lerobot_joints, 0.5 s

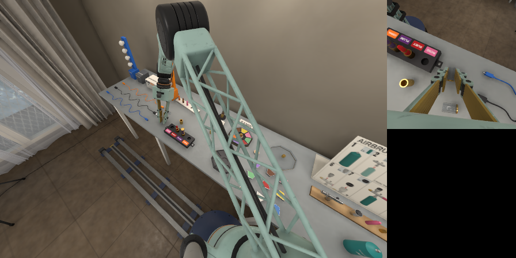R joints -51 62 72 19 65 33, 497 729 35, -42 -5 -91, -12 99 0, 23. Torso joints 146. Base. Camera 46 244 767, 53 27 -81, 45 -89 0
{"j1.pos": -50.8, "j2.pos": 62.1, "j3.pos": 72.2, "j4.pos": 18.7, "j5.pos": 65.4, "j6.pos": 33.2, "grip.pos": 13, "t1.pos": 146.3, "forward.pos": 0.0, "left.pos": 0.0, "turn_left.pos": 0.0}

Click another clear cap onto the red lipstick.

{"j1.pos": -54.9, "j2.pos": 59.5, "j3.pos": 73.3, "j4.pos": 5.7, "j5.pos": 67.2, "j6.pos": 54.8, "grip.pos": 0, "t1.pos": 146.4, "forward.pos": 0.1, "left.pos": -0.2, "turn_left.pos": 0.0}
